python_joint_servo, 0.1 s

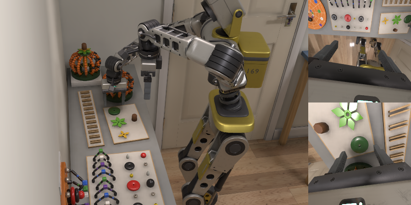R joints 58 29 -76 83 -117 84 -48, 474 -133 65, 0 0 -100, 98 18 0, 74. L joints -22 132 44 119 130 -84 50, 336 224 408, 0 0 -100, 0 -100 0, 110. Torso joints 455. Base. Camera 373 1330 1160, -5 -80 -60, -100 2 5
right.servo_j([1.020, 0.498, -1.327, 1.443, -2.045, 1.473, -0.841])
right.gripper.move(0.074)
left.servo_j([-0.378, 2.296, 0.763, 2.078, 2.273, -1.458, 0.879])
left.gripper.move(0.110)
torso.move(0.455)
base.move(0.000, 0.000, 0.000)

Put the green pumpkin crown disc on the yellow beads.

right.servo_j([1.013, 0.495, -1.330, 1.432, -2.049, 1.462, -0.845])
